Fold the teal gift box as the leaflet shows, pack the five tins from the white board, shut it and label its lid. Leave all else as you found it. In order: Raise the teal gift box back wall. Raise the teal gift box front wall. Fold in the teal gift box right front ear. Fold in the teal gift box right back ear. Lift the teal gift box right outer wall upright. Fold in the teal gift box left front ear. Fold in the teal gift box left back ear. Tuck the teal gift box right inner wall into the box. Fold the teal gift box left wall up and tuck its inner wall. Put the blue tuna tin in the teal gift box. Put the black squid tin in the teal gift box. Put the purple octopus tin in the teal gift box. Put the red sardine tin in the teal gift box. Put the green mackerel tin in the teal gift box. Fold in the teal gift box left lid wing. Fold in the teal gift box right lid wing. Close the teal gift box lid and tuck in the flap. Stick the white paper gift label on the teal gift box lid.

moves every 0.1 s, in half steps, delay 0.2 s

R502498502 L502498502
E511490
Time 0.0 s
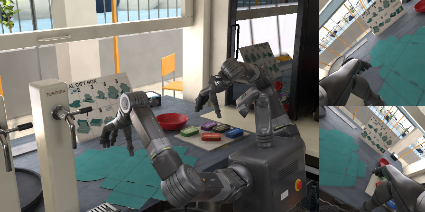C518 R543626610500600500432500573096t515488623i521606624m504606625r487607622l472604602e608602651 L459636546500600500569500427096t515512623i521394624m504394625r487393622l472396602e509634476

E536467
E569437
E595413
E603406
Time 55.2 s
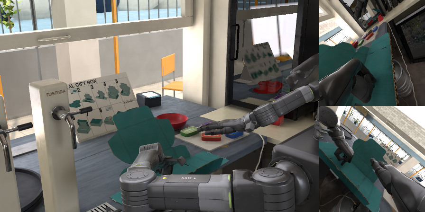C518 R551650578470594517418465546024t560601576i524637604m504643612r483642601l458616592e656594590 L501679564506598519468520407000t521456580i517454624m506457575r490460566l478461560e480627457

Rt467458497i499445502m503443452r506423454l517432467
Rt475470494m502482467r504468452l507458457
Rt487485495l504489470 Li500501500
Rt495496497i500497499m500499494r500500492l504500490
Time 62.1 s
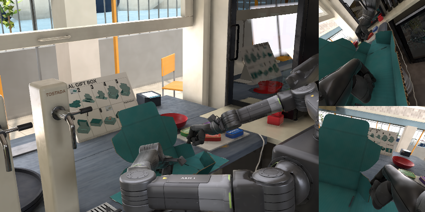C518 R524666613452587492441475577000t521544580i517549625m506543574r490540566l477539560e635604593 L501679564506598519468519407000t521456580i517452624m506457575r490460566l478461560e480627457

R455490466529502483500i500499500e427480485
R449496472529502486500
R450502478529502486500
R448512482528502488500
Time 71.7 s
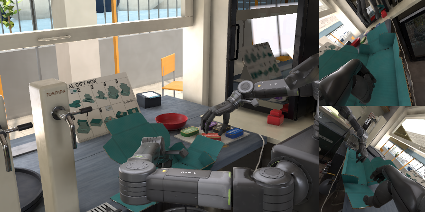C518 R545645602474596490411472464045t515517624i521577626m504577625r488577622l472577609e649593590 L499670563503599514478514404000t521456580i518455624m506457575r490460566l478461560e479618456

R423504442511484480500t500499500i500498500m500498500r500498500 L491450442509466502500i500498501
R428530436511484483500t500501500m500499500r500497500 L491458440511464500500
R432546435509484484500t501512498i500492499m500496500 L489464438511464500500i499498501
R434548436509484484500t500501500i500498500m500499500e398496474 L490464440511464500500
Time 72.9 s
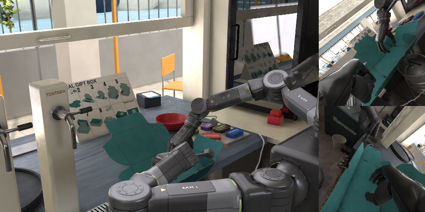C518 R516669577502600501418502443033t515523624i521571625m504571626r488571622l472574609e605594582 L501660525487594530539533414000t521456580i517453624m506457575r490460566l478461560e478617420

R500538500 L494560492
R501530501 L485554511
R503524500 L474530522
R506522500 L471506525500498500500
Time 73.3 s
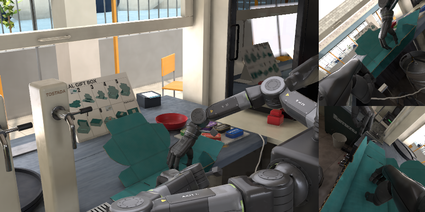C518 R515678578502600501418502443033t515523624i521571625m504571625r488571622l472574609e604599583 L501671521484594530544534417000t521456580i517453624m506457575r490460566l478461560e479624419

Ri500501501m500500501 L469488528501494499500e496490516
R506518500 L466482531501492496500e497486521
Rt501503500 L463482537501486493500e494486527
Rt501508499i500498500m500499500 L466488540502482491500
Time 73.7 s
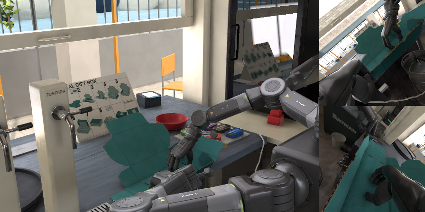C518 R515678577501600501418501443033t514522624i521570625m504571625r488571622l472574609e603600583 L494671526484594530547534418000t521456580i517454624m506457575r490460566l478461560e478623421

Rt501509499 L474490546502474489500i500497501
Rt501507499 L482494549502470486500
Rt501503499i500499500 L494494551501470484500
Rt501500500 L504492552501476484500i499497501
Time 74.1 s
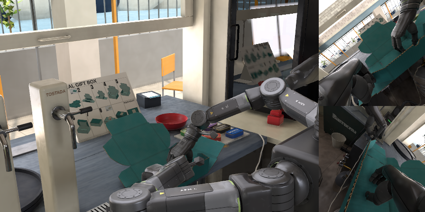C518 R515678577500600501418501443028t515526624i521569625m504570625r488571622l472574609e603600583 L489669534487595530562531428000t521456580i518454624m506457575r490460566l478461560e477623431

Ri500500501 L518488549497486489500i499497501
Rt500499501i500501501m500501501 L530484541495494493500i499497501e502488559
L541484532491500498500e505482559
Rt500498500 L546486526487502499500e507480558
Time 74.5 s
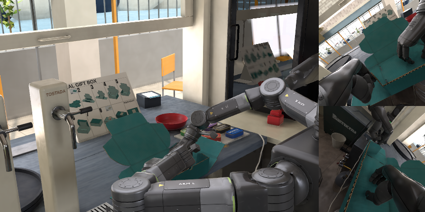C518 R515678577500600500418501443028t515526624i521568625m504569625r488571622l472574609e603600583 L491668543492596527572524435000t521456580i517451625m506457575r490460566l478461560e477622444

Ri500502500 L552490521483502501500
L554496515482500502500
L556502508482500505500i500501500
L551508504483500504500
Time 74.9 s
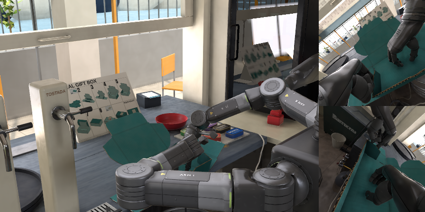C518 R515678577500600500418500443028t515526624i521568624m504569625r488571622l472574609e603600583 L500666547492598518571518432000t521456580i517450625m506457575r490460566l478461560e479619455

L540510498489500500500i500502499
Ri500502501 L527510498494500497500i500502499
L514506497
Li500499501
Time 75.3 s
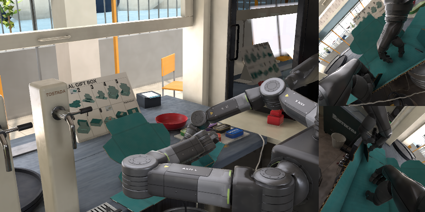C518 R515678577500600500418500443028t515526623i521569624m504570625r488571622l472574609e603600583 L508668547491599510571513431000t521456580i517451625m506457575r490460566l478461560e481619463

hold
hold
L476490502506500500500i500501500
L450482501513500501500i500502499
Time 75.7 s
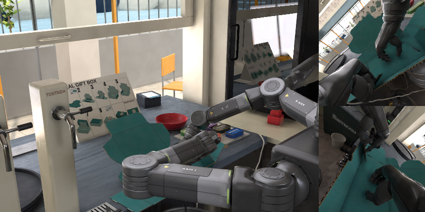C518 R515678577500600500418500443028t515526623i521568625m504569625r488571622l472574609e603600584 L509668547492599509571513431000t521456580i517449625m506457575r490460566l478461560e481619463

L433482487523500499500i500504499e480504422
L435490470527500498500e479506402
L443498453523498499500
L450502448516498501500i500499500
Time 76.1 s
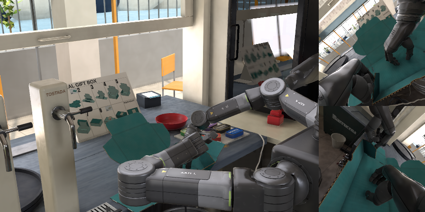C518 R515678577500600500418500443028t515526623i521569625m504570625r488571622l472574609e603600584 L498666545492597522572521433000t521456580i517452624m506457575r490460566l478461560e478620450

L435504479517500491500i500499500
R509518502 L411506513522502479500
L392506537526502469500
L390504540527502468500e502506472
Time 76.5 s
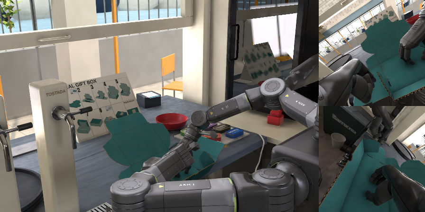C518 R515678577500600500418500443028t515526623i521568625m504569625r488571622l472574609e603600584 L485666541498594534573525436000t521456580i517452624m506457575r490460566l478461560e477623434

L388502541527500468500
L391506541527500468500
L398512542524500471500
L410522542522500476500
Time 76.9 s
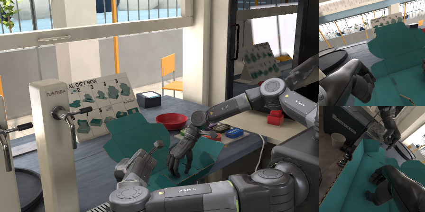C518 R515678577500600500418500443028t515526623i521568625m504569625r488571622l472574609e604600584 L464668549518585549577519439000t521456580i517452624m506457575r490460566l478461560e477624431

L435534541515500487500
L459544538e502516554
L492534539
L516516536
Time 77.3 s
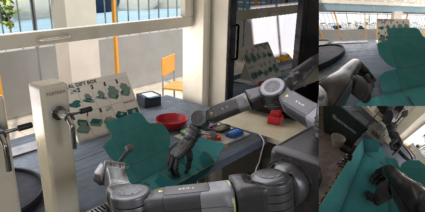C518 R515678577500600500418500443028t515526623i521568625m504569625r488571622l472574609e604600584 L450674556527577558579516441000t521456580i517452624m506457575r490460566l478461560e477627440

L531496528499500501500
L535484516497498503500
L537476499497498506500
L539472484496498507500i499497501
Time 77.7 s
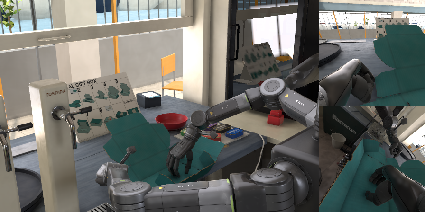C518 R515678577500600500418500443028t515526623i521568625m504569625r488571622l472574609e604600584 L454675561527577557579517441000t521456580i517452624m506457575r490460566l478461560e478628444

L543472477493498510500i499497501
L546474477491498513500
L550474487488498519500
L552474497484498523500i500501500
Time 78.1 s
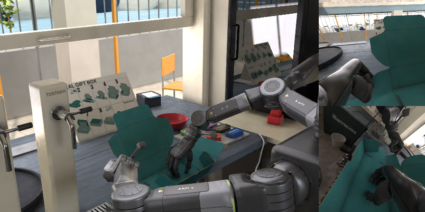C518 R515678577500600500418500443028t515526623i521568625m504569625r488571622l472574609e604600584 L461670557520581555579520442000t521456580i516448626m506457575r490460566l478461560e477627439

L553474511483498528500i500502500e500482530
L550476522481498529500e500476544
L548482533480498531500i501505498
L544486541480496531500i501505498
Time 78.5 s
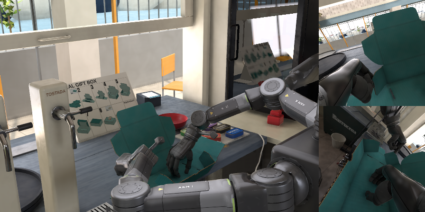C518 R515678577500600500418500443028t515526623i521568625m504569625r488571622l472574609e603600584 L470666558505589546576527441000t521456580i517449626m506457575r490460566l478461560e477625443

L537492548483498530500
L530496553486498530500i500501500
L522504553487498529500
L519510553490498529500i500501500
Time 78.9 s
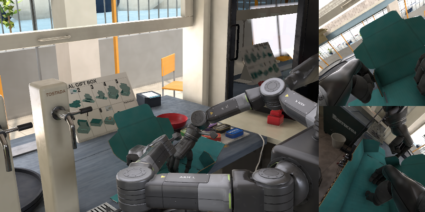C518 R515678577500600500418500443028t515526623i521568625m504569625r488571622l472574609e603600584 L476664566485593535571535438000t521456580i517453624m506457575r490460566l478461560e479622457

L513520550494498524500i501503498e525504567
L510524542499500518500
L502516524i500503499
L499504501503500500500i500501500
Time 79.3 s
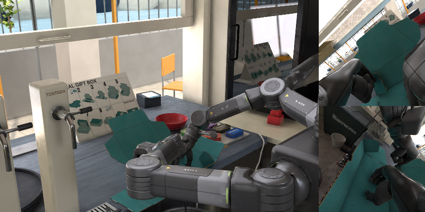C518 R515678577500600500418500443028t515526623i521569625m504570625r488571622l472574609e603600584 L478667575470590530565543437000t521456580i518456622m506457575r490460566l478461560e484623470

L492484473502500489500i500502500
L488474457502500480500i500502499
L492476465501502484500
Li500499500
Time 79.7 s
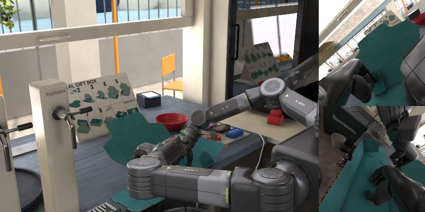C518 R515678577500600500418500443028t515526623i521569625m504570625r488571622l472574609e603600584 L476666572475591532567540438000t521456580i518457623m506457575r490460566l478461560e482623466

Li499495502
Li499494502
Li499495502
Li499497501
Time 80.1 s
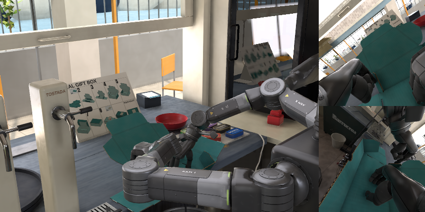C518 R515678577500600500418500443028t515526623i521569625m504570625r488571622l472574609e603600584 L476665570478592532568538437000t521456580i518455624m506457575r490460566l478461560e481622463

Li499496501
L497498492503500494500i500498500
L483494474508500480500i500497501
L466494455513500468500i500501500
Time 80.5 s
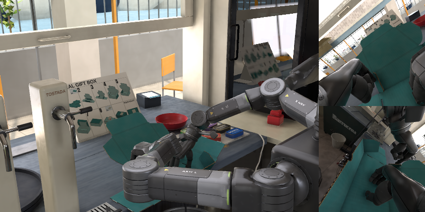C518 R515678577500600500418500443028t515526623i521569625m504570625r488571622l472574609e603600584 L476665570479592532568538437000t521456580i517451624m506457575r490460566l478461560e481622463

L448500447517502464500e481504414
L460506446516506471500
L503508443507510490500
L553508440498516509500
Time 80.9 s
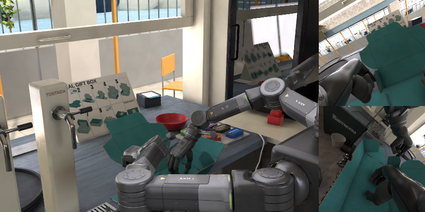C518 R515678577500600500418500443028t515526623i521568625m504569625r488571622l472574609e603600584 L469665561499591542575529440000t521456580i517452625m506457575r490460566l478461560e478623448

L575506436494518519500
L577506437492518520500e498496452
L575508436491518522500e500494459
L575506436491518522500e501496463
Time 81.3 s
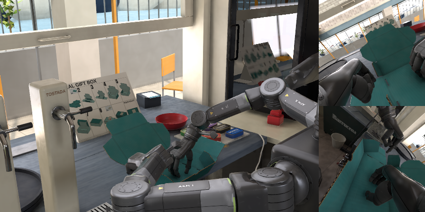C518 R515678577500600500418500443028t515526623i521569625m504569625r488571622l472574609e603600584 L480667548496592540565533431000t521456580i517452624m506457575r490460566l478461560e477624436

L575508436491518519500e503500465
L574510438491516519500e502500469
L576510442491516519500
L573508459494514516500
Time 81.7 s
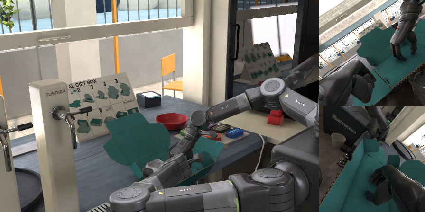C518 R515678577500600500418500443028t515526623i521568625m504569625r488571622l472574609e603600584 L494668535487593536551537423000t521456580i517452624m506457575r490460566l478461560e477624429

L568506492495510509500
L553502525
L536496541
L516490542
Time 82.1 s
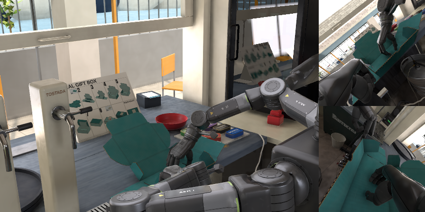C518 R515678577500600500418500443028t515526623i521568625m504569625r488571622l472574609e603600584 L507670532483593534543538418000t521456580i517453624m506457575r490460566l478461560e477626433

L499486537
L487486532e499484521
L483486525
L487490518
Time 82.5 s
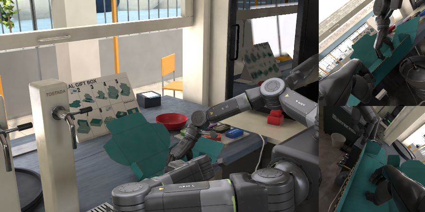C518 R515678577500600500418500443028t515526623i521568625m504569625r488571622l472574609e603600584 L508668539483593533543537418000t521456580i517453624m506457575r490460566l478461560e477625441

L499498501
L506504484
L501508463
L485508448
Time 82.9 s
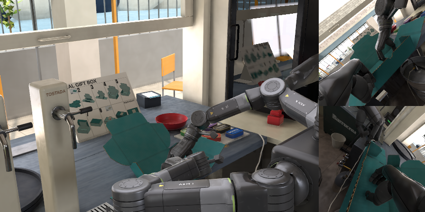C518 R515678577500600500418500443028t515526623i521569625m504569625r488571622l472574609e603600584 L506667540483593533543537418000t521456580i517453624m506457575r490460566l478461560e477624440

L461504439
L446490453497504500500
L444468489493516499500e505458439
L452446526491528498500
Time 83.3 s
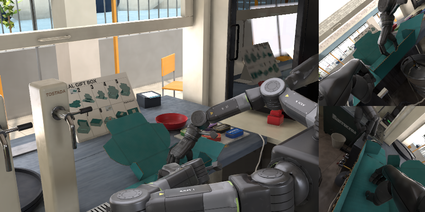C518 R515678577500600500418500443028t515526623i521568625m504569625r488571622l472574609e603600584 L500668529483593533543537418000t521456580i517452624m506457575r490460566l478461560e478624425

L454436544490532496500
L457436547490534496500
L458444548489534498500
L462454552489532498500
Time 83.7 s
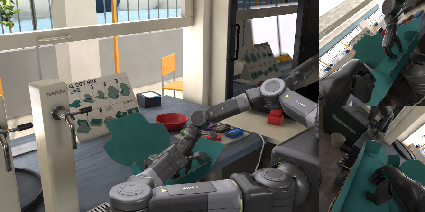C518 R515678577500600500418500443028t515526623i521568625m504569625r488571622l472574609e604600584 L491657535491595529526530408000t521456580i517452624m506457575r490460566l478461560e478614423

L466466561489532498500
L469478566487532499500
L470486571486532501500
L478490562489528500500
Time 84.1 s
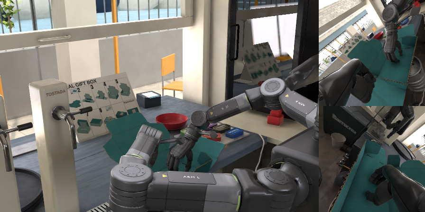C518 R515678577500600500418500443028t515526623i521568625m504569625r488571622l472574609e604600584 L483650546498597523506523403000t521456580i517452624m506457575r490460566l478461560e477608434

L490494537494518500500e503496547
Le502494515
hold
L504498498500500500500
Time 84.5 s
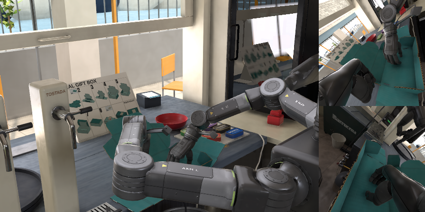C518 R515678577500600500418500443028t515526623i521568625m504569625r488571622l472574609e603600584 L480649554501598517493517402000t521456580i517452624m506457575r490460566l478461560e478607444

hold
hold
L501500501t500500505i499494502m500500502
Lt499504523i500477505m499498517
Lt496525541i502461504m499479540
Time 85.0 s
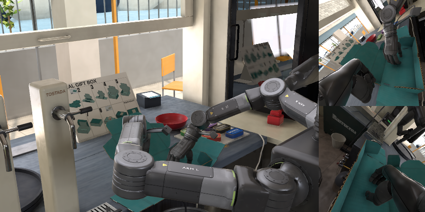C518 R515678577500600500418500443028t515526623i521568625m504569625r488571622l472574609e604600584 L480649554501598517493517402000t521456581i517451625m506457575r490460566l478461560e478607444

Lt495549538i505453499m500456545l501500500
Lt496551520i506464496m501446533
Lt498532503i505479495m501456512
Lt499515497m501476501
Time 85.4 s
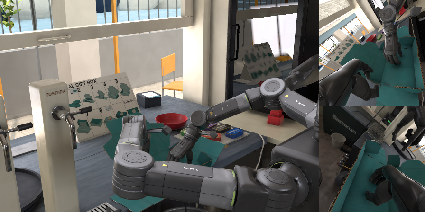C518 R515678577500600500418500443028t515526623i521568625m504569625r488571622l472574609e604600584 L480649554501598517493517402072t516497626i521403627m505418624r490460566l478461560e478607444

Lm500490499
Lm500496500
hold
hold
L494498516494512500500t500491502i501502500m500505500
